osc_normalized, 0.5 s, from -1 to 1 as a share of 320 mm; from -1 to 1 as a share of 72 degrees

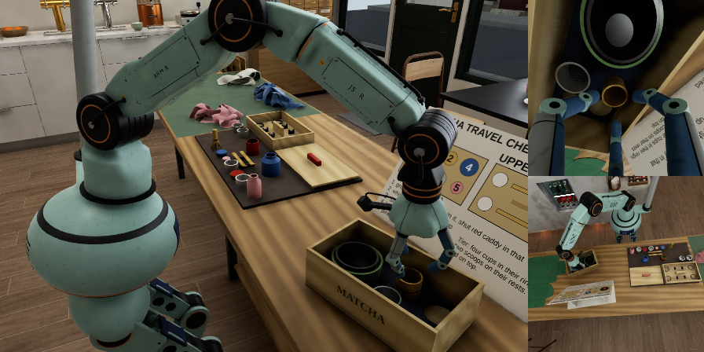R 411 -456 94, 9 2 -100, 97 23 9, 54, tips 0 -35 146, 30 17 146, -30 17 146. Base. Camera -55 -878 583, 34 82 -47, 92 -39 -2

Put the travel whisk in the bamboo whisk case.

[0.000, -0.001, 0.027, 0.000, 0.000, 0.000, 0.31, 0.000, 0.012, 0.000, -0.011, -0.004, 0.000, 0.011, -0.005, 0.000, 0.000, 0.000, 0.000]
